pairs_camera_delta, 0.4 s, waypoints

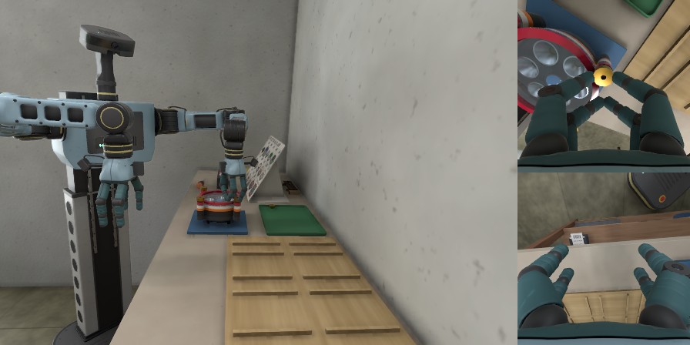R -321 94 672, -4 97 22, -1 -22 98, 87, tips 19 -52 131, 19 52 131, -19 52 131, -19 -52 131. L -87 82 946, -6 97 23, 56 22 -80, 19, tips 19 17 130, 19 -18 131, -19 -6 127, -19 7 127. Base. Camera 422, 5 -97 -23

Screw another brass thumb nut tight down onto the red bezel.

R: position x=+0 y=+0 z=+0 rotation rx=+0.3 ry=+0.2 rz=+0.6 grip=+1 thumb thumb_x=+0 thumb_y=+0 thumb_z=+0 index index_x=+0 index_y=+0 index_z=+0 middle middle_x=+0 middle_y=+0 middle_z=+0 ring ring_x=+0 ring_y=+0 ring_z=+0 | L: position x=+0 y=-4 z=+19 rotation rx=-3.3 ry=+62.2 rz=+14.4 grip=-15 thumb thumb_x=+0 thumb_y=-11 thumb_z=-4 index index_x=+0 index_y=+20 index_z=-8 middle middle_x=+0 middle_y=+7 middle_z=-3 ring ring_x=+0 ring_y=-7 ring_z=-3 | base forward=+0 left=+0 turn_left=+0.0
